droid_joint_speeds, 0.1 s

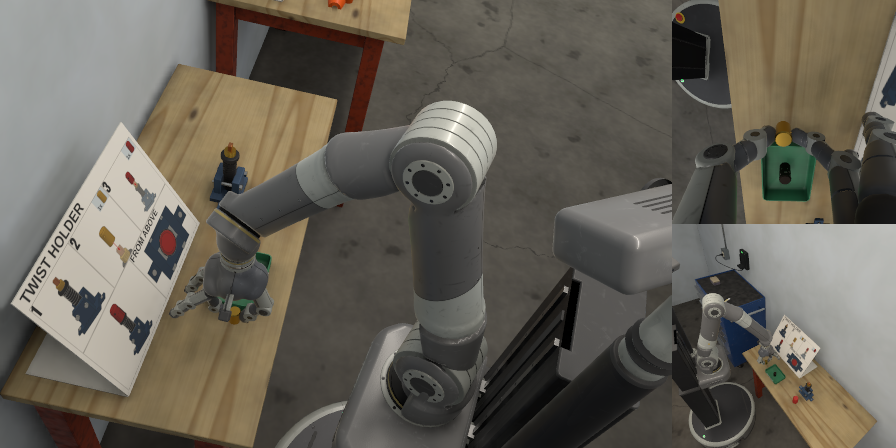R joints 11 11 5 133 -12 41 -26, 433 -35 867, 0 0 -100, 98 21 0, 17, tips 0 -22 175, 30 107 171, 0 18 177, -30 98 175. Torso joints 685. Base. Camera 172 522 1917, 12 -63 -77, -92 -37 15

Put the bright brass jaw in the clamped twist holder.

[0.18, -0.16, -0.15, -0.38, -0.11, 0.61, -0.23, 0.98, 0.000, 0.000, 0.000, 0.000, 0.000, 0.000, 0.000, 0.000, 0.000, 0.000, 0.000, 0.000, 0.000, 0.000, 0.000, 0.00]
